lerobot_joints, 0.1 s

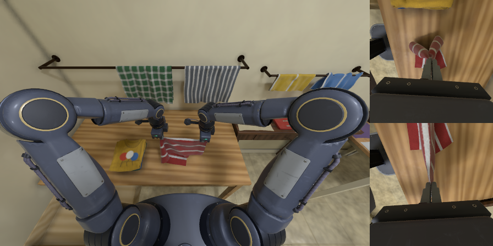R joints -14 28 10 109 -33 52 -41, 426 -98 1029, 8 -1 -100, 99 -7 8, 2. L joints -8 28 10 106 -32 53 124, 444 129 1029, 7 0 -100, 99 -8 7, 2. Torso joints 586. Base. Head 0 49. Camera 51 0 1597, 66 0 -75, 0 -100 0
{"right_j1.pos": -13.8, "right_j2.pos": 28.3, "right_j3.pos": 10.1, "right_j4.pos": 108.5, "right_j5.pos": -32.8, "right_j6.pos": 52.3, "right_j7.pos": -41.3, "right_grip.pos": 2, "left_j1.pos": -8.2, "left_j2.pos": 27.8, "left_j3.pos": 10.4, "left_j4.pos": 106.4, "left_j5.pos": -32.4, "left_j6.pos": 52.8, "left_j7.pos": 123.7, "left_grip.pos": 2, "t1.pos": 586.3, "forward.pos": 0.0, "left.pos": 0.0, "turn_left.pos": 0.0, "pan.pos": 0.0, "tilt.pos": 48.8}

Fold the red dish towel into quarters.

{"right_j1.pos": -17.9, "right_j2.pos": 28.4, "right_j3.pos": 9.8, "right_j4.pos": 109.2, "right_j5.pos": -30.9, "right_j6.pos": 53.4, "right_j7.pos": -32.0, "right_grip.pos": 1, "left_j1.pos": -3.1, "left_j2.pos": 28.0, "left_j3.pos": 13.4, "left_j4.pos": 103.8, "left_j5.pos": -32.2, "left_j6.pos": 55.5, "left_j7.pos": 113.7, "left_grip.pos": 1, "t1.pos": 585.4, "forward.pos": 0.0, "left.pos": 0.0, "turn_left.pos": 0.0, "pan.pos": -0.1, "tilt.pos": 48.7}
